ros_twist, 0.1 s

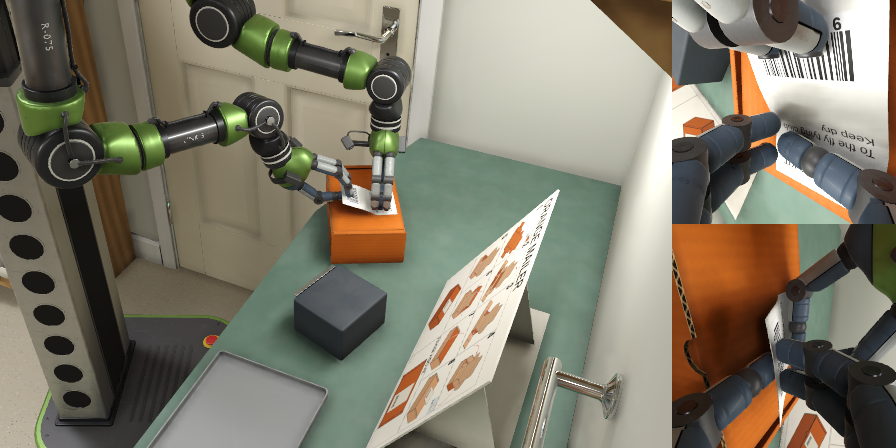R 487 -38 108, 88 5 -47, 47 2 88, 0, tips 0 -10 147, 12 2 145, -12 2 145. L 556 -52 89, -6 -69 -72, 6 72 -69, 0, tips 0 5 142, 12 -11 147, -12 -11 147. Base. Camera 437 -1145 908, 2 78 -62, 100 -1 2

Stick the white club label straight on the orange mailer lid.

right_twist: {linear: {x: 0.005, y: 0.000, z: 0.007}, angular: {x: 0.00, y: 0.00, z: 0.00}}
right_gripper: {position: 0.000}
right_thumb: {thumb_x: 0.000, thumb_y: -0.046, thumb_z: 0.020}
right_index: {index_x: 0.000, index_y: 0.040, index_z: 0.020}
right_middle: {middle_x: 0.000, middle_y: 0.040, middle_z: 0.020}
left_twist: {linear: {x: 0.000, y: 0.000, z: 0.000}, angular: {x: 0.00, y: 0.00, z: 0.00}}
left_gripper: {position: 0.024}
left_thumb: {thumb_x: 0.000, thumb_y: 0.018, thumb_z: 0.003}
left_index: {index_x: 0.000, index_y: 0.000, index_z: 0.000}
left_middle: {middle_x: 0.000, middle_y: 0.000, middle_z: 0.000}
cmd_vel: {linear: {x: 0.000, y: 0.000}, angular: {z: 0.00}}
